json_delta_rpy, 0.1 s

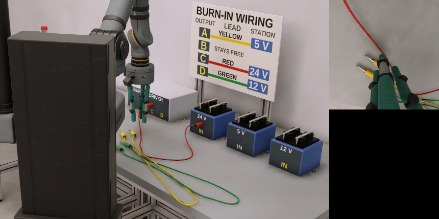R 474 -80 68, 0 0 -100, 41 -91 0, 30. Base. Camera -1165 -373 714, 93 12 -35, 13 -99 3

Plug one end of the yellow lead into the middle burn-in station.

{"arm": {"position": {"x": -3.4, "y": 1.6, "z": -3.5}, "rotation": {"roll": 0.0, "pitch": 0.0, "yaw": -0.2}}}
